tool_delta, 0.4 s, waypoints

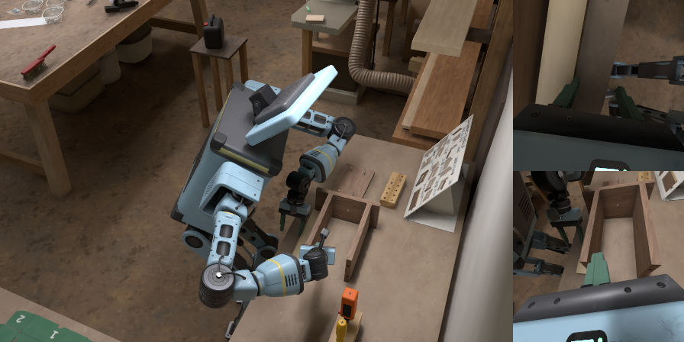R 142 1359 1086, 13 57 81, 99 0 -16, 0. L 59 1515 1293, -15 93 -34, -92 0 40, 66. Base. Camera 2312, -3 68 73, 100 5 0

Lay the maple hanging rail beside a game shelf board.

R500500500 L500488500500500500501 B500500500
